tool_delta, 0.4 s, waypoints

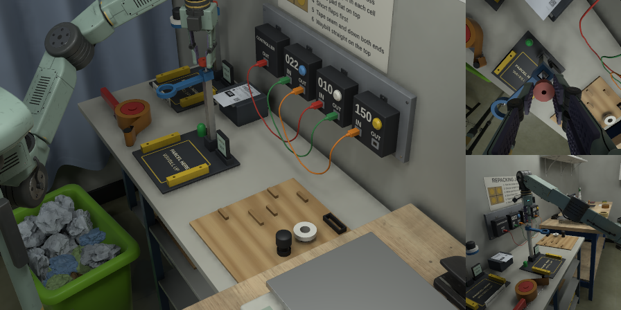R -126 855 1589, 1 100 0, 96 -1 -28, 28. Camera 1165, -3 60 80, 100 6 0

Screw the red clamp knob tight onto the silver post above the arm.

R510500502500499500497
